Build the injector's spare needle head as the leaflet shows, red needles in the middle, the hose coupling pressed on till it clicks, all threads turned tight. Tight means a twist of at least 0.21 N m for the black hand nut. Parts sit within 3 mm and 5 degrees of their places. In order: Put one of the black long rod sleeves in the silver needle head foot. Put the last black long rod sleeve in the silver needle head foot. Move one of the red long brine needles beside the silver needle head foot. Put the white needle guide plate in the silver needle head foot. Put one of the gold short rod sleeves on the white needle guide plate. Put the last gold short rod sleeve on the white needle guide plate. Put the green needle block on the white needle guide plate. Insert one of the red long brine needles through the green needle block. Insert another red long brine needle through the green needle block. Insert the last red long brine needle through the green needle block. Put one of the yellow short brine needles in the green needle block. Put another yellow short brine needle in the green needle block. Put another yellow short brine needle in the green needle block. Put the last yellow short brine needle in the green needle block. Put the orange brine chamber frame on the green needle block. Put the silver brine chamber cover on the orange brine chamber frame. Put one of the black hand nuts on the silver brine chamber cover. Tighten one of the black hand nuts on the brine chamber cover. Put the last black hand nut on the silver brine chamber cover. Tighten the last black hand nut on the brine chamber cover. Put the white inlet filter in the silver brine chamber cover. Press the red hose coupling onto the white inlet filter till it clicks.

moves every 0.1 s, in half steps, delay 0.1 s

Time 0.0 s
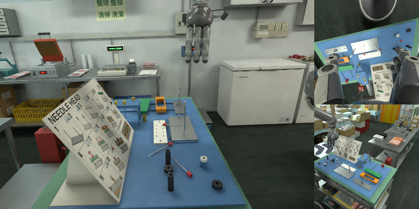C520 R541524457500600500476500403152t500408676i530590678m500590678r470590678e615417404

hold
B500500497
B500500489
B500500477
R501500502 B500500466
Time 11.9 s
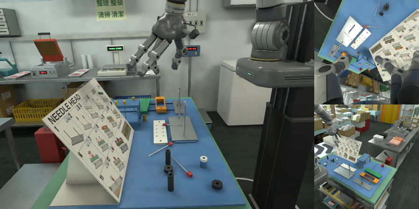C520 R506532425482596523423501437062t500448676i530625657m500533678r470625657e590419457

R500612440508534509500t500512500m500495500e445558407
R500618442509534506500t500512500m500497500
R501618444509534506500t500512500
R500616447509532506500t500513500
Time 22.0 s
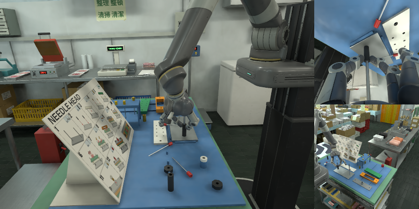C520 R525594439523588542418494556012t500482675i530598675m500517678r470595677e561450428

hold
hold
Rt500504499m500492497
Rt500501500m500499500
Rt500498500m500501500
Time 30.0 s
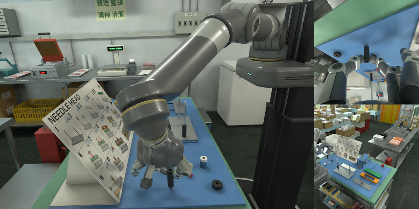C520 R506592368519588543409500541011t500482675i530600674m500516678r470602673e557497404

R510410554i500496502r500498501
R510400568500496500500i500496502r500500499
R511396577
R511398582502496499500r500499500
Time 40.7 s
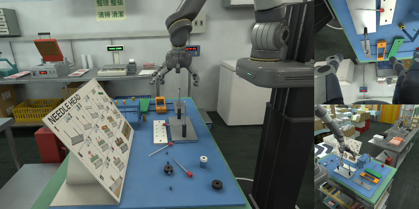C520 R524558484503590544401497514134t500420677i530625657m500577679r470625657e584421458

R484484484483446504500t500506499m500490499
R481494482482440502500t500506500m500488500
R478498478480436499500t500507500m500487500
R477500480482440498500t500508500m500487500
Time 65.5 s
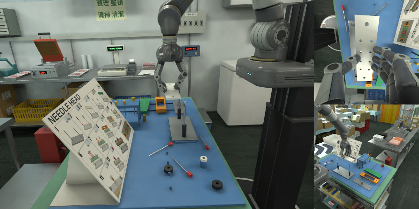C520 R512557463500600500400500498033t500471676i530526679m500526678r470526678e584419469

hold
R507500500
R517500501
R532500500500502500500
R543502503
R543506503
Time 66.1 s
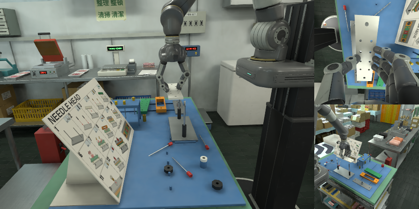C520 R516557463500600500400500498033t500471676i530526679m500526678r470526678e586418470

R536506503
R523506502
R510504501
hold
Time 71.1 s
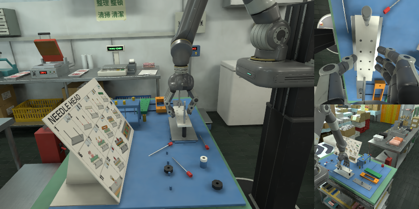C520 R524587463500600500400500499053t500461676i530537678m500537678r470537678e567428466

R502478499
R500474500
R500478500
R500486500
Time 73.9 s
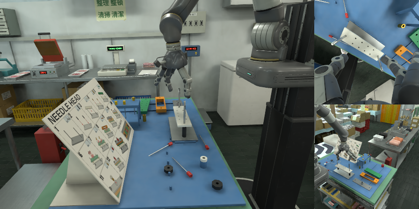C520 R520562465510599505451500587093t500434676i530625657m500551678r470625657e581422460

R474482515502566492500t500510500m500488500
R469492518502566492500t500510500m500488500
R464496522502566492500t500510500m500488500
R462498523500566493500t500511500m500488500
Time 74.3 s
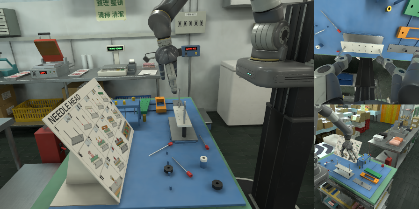C520 R514558469517598500501500600068t500445676i530625657m500537678r470625657e577424458

R463500524497568492500t500512500m500489500
R462502526496568493500t500512500m500495500
R462502526497566495500t500512500m500496500e461526500
R462500523495566496500t500512500e467524501
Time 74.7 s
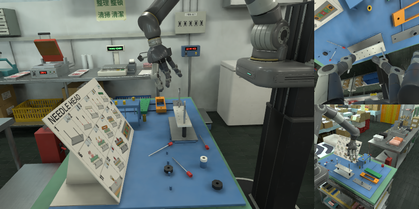C520 R506558474520597488551500586044t500458676i530625657m500526678r470625657e567430457

R464500522495566496500t500512500m500499500
R463500524494566494500t500502499m500496499r500499500
R465500526493568497500t500509497i500497503m500484495r500497503
R463500524493568500500t500503500i500499500m500499500r500500499
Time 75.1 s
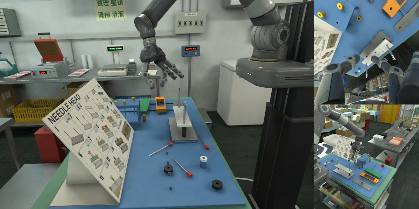C520 R497558479515596475587499549031t500468676i530625657m500522677r470624658e560435458

R467500522493566500500t500509498i500498502m500492497r500497502
R468500524493566500500t500500501i500502498m500509502r500500499
R467504522491568501500t500501501m500507502r500503497
R470508520491568501500r500503497
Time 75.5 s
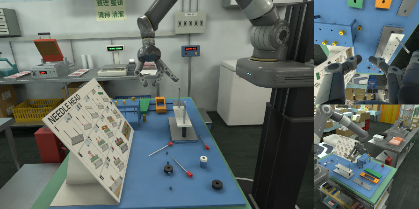C520 R489558484500594466600500499022t500474675i530624658m500519676r470618663e556438459

R477516516492566503500i500503497
R482524509493566504500
R487532509496568505500
R493538507496568505500
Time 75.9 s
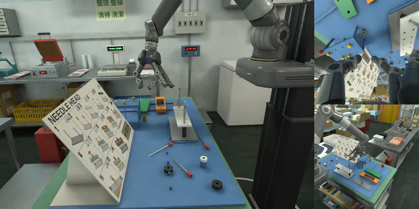C520 R484563487480592466586500450027t500474676i530622659m500524678r470616664e555439457

R495542503496566505500
R495540503497566507500
R494538502497560507500i500503497
R497532502499548506500
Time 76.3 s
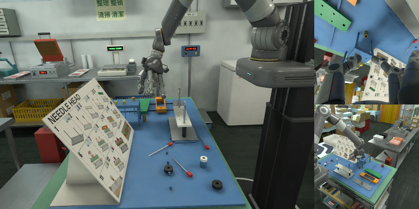C520 R481571488462590477551499414027t500474676i530623659m500524678r470616665e555442449

R498524501501536504500
R500516500501524504500
R499508498501512502500
hold
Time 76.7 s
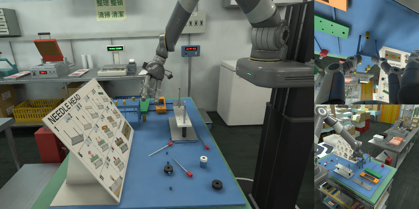C520 R481576489455588487528500404027t500474676i530622659m500524678r470616665e555446443

hold
hold
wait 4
R502508499
R502520499
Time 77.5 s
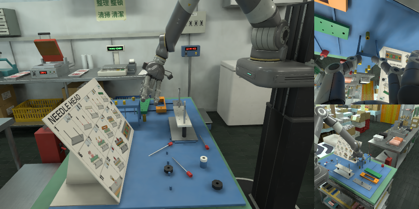C520 R480576489455588487527500404027t500474676i530622659m500524678r470616665e555446442

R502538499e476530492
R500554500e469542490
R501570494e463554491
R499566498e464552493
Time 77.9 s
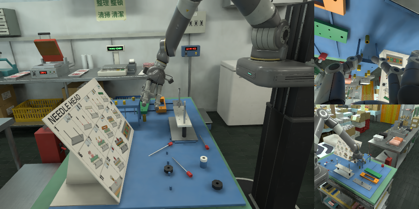C520 R481583488455588487527500404026t500475675i530622659m500524678r470616665e551452440

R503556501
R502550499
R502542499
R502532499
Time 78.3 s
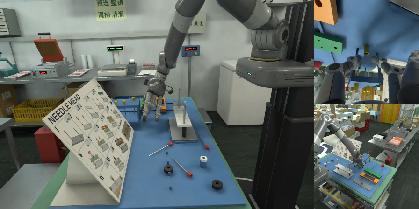C520 R481597488455588487528500404026t500474676i530622659m500524678r470616665e544462439

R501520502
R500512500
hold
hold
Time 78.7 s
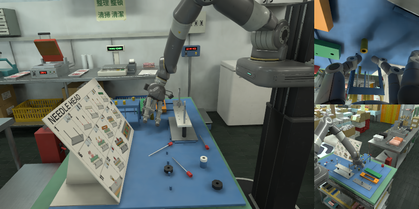C520 R481602488455588487528500404026t500474676i530622659m500524678r470616665e541466439

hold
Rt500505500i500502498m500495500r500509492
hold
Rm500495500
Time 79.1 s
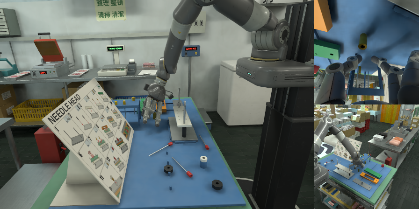C520 R481602488455588487528500404022t500476676i530622660m500522678r470618663e541466439

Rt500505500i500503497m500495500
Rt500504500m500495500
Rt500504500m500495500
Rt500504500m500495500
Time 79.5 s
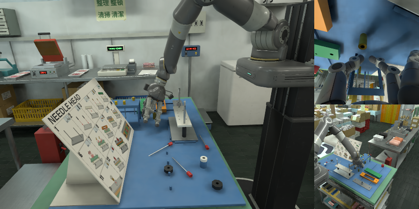C520 R481602488455588487528500404011t500481676i530621661m500516678r470620661e541466439

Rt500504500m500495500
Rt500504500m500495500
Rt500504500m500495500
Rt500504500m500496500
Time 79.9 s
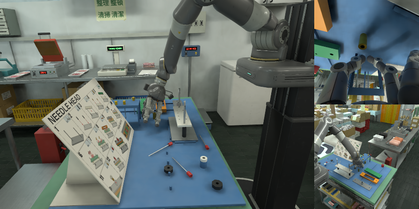C520 R481602488455588487528500404001t500486676i530621661m500510678r470620661e541466439

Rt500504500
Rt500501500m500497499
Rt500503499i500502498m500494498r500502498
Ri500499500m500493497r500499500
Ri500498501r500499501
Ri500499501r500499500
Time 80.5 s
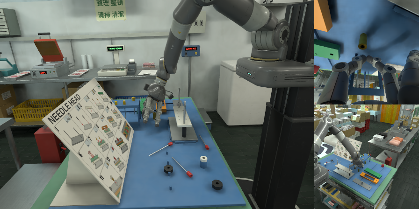C520 R481602488455588487528500404000t500488676i530619662m500507678r470618663e541466439

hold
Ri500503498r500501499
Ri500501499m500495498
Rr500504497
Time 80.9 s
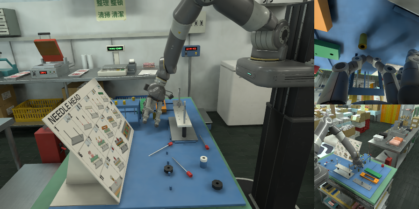C520 R481602488455588487528500404000t500488676i530617664m500507678r470613667e541466439

hold
Ri500498501m500496498
Rt500502499i500497502
R508494504501500497500t500500499i500499501m500498499r500504497
R521480510502500489500t500494499i500505497m500506499r500505496
R536466517506500479500t500487500i500509493m500515500r500505496
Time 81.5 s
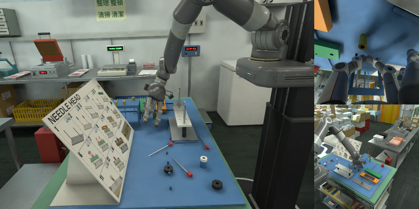C520 R482602488456589487528500404000t500487676i530614665m500508678r470615665e542466439

R547454524508500473500t500486500i500508493m500517500r500505496e532452500
R546454525508500476500t500490500r500505496
R534466518507500481500t500495500m500505500r500505495
R519482511504500488500i500504496
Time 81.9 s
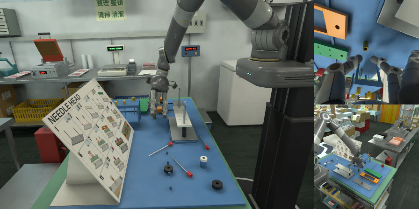C520 R491593493471595492528500404025t500475676i530622660m500523678r470621660e547456440

Rt500500501
R501498502501500497500t500501500
hold
Ri500504496
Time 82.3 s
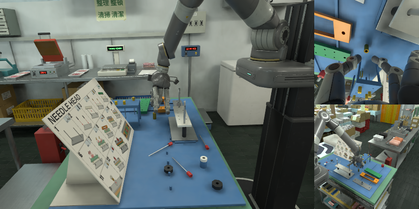C520 R494591494476597493528500404028t500473676i530622659m500524678r470624657e549455439

hold
hold
Ri500503497
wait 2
R500510500i500503497
R500520500
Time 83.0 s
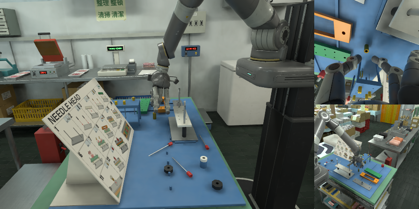C520 R494591494476597493528500404027t500474676i530621660m500524678r470625657e549455439

R498530501
R498536501499502498500
R499536498i500503497
R500530500
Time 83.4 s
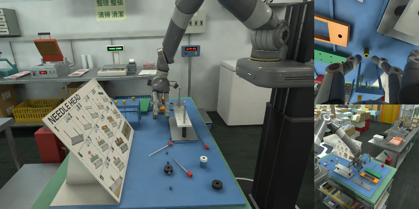C520 R493598494477597493527499404027t500474676i530621661m500524678r470625657e545459440

R500520500
R501512502i500503497
R500504500
Ri500503497
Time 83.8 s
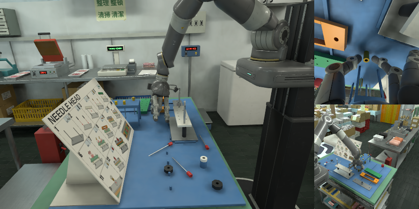C520 R493602494477597493527499404027t500474676i530619662m500524678r470625657e543463440

Ri500503497
Ri500503497
Rt500504500i500507494m500496500
Rt500505500i500508493m500495500
Rt500505500m500495500
Rt500505500m500495500
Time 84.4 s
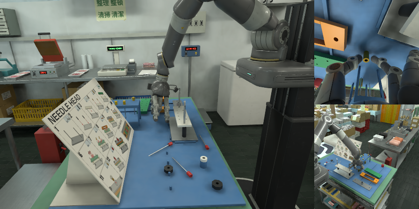C520 R493602494477597493527499404022t500477676i530620661m500522678r470625657e543463440

Rt500505500m500495500
Rt500505500m500495500
Rt500501499m500497499r500500501
Rt500504498i500501499m500492497r500496503
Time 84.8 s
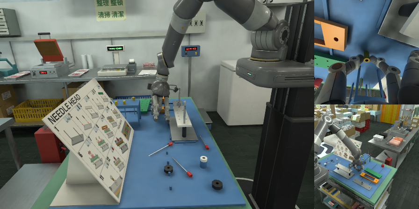C520 R493602494477597493527499404014t500481676i530621660m500518679r470625657e543463440

Rt500507497i500497503m500487495r500493506
Rt500508497i500493506m500487495r500493506
Rt500509497i500492506m500487495r500492506
Ri500492506r500492506
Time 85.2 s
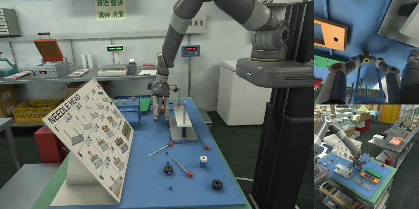C520 R493602494477597493527499404012t500481676i530618663m500516678r470619662e543463440

Ri500493505r500492505
Ri500494504r500492505
Rr500492505
Rr500492505
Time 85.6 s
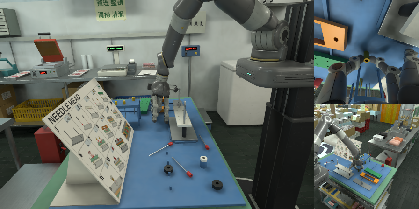C520 R493602494477597493527499404012t500481676i530609670m500516678r470609668e543463440

R500496500i500497501r500492505
R500490500i500497501r500491504
R503468501500498500500i500496502r500493503
R504442499500494500500i500494503r500495502
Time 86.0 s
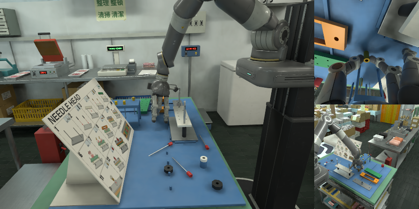C520 R493601494477597493527499404012t500481676i530604672m500516678r470599674e544462440

R512410497500486500500
R518390495500478500500
R523380494500472500500i500496502
R528380491501470497500
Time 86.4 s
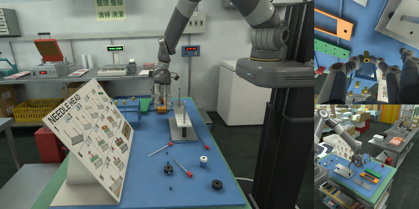C520 R496583493477597491536500407012t500481676i530599675m500516678r470595676e554448441

R540394488501470497500
R554414483499470498500
R569440480499472498500
R575462479499474498500
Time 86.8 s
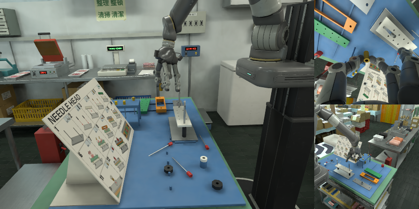C520 R504560490479597486557500418012t500481676i530596676m500516678r470595676e573430446

R571482477499478498500
R563496479501484497500
R545500484501488497500
R528500491
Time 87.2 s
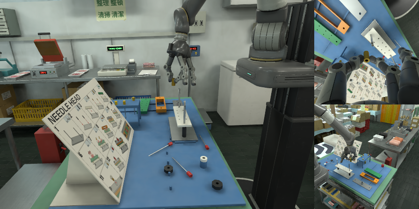C520 R520555486482597483569500428012t500481676i530596676m500516678r470595676e589421452

R512500497
R504502499500498500500
hold
R500500500499500498500
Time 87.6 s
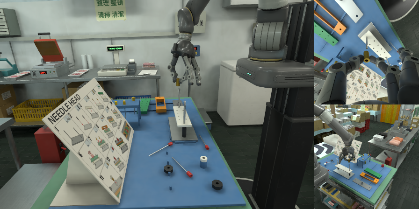C520 R524555485483597483572500430012t500481676i530596676m500516678r470595676e592419454

hold
hold
hold
hold
